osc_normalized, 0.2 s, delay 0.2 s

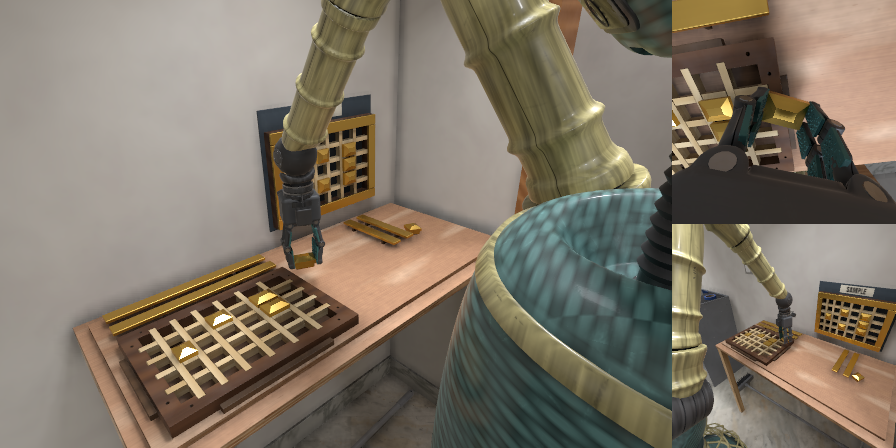R 633 -259 104, 0 -1 -100, -61 -79 1, 49. Camera 96 336 533, 55 -73 -41, -81 -59 -3

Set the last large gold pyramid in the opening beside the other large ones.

[-0.138, 0.278, -0.008, -0.002, 0.001, 0.242, 0.30]
